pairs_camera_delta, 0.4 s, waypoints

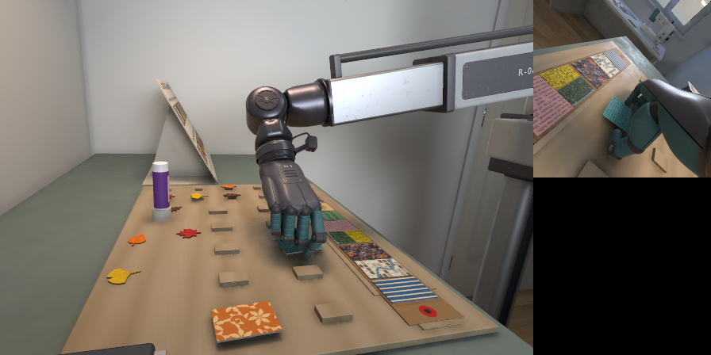R 47 110 488, -4 96 26, 39 26 -88, 29, tips 16 15 107, 16 81 107, 6 36 87, -9 31 78, -19 32 70. Base. Camera 1100, 5 -97 -26

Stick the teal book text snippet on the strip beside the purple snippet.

position x=+0 y=+0 z=+0 grip=-9 thumb thumb_x=+1 thumb_y=+7 thumb_z=-3 index index_x=+1 index_y=-5 index_z=-2 middle middle_x=+0 middle_y=+0 middle_z=-1 ring ring_x=+0 ring_y=+0 ring_z=+0 little little_x=+1 little_y=+0 little_z=+0 | base forward=+0 left=+0 turn_left=+0.0
